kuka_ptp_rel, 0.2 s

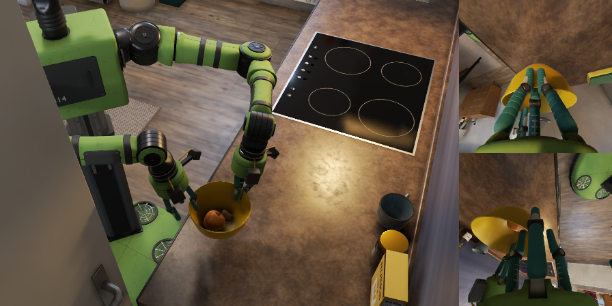R joints 94 -11 -97 67 -85 71 -76, 468 188 153, 8 22 -97, -43 -87 -24, 46. L joints 61 70 -58 99 91 -85 -17, 466 338 132, 8 -23 -97, 69 72 -12, 7. Torso joints 834. Camera 1130 57 1095, -63 24 -74, 36 93 0

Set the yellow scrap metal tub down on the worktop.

R: PTP_REL {A1 3.50, A2 5.34, A3 2.21, A4 7.73, A5 1.70, A6 2.37, A7 2.45}
R: GRIP(58.9)
L: PTP_REL {A1 -0.41, A2 1.01, A3 0.13, A4 0.00, A5 0.46, A6 0.31, A7 -0.94}
L: GRIP(0.0)
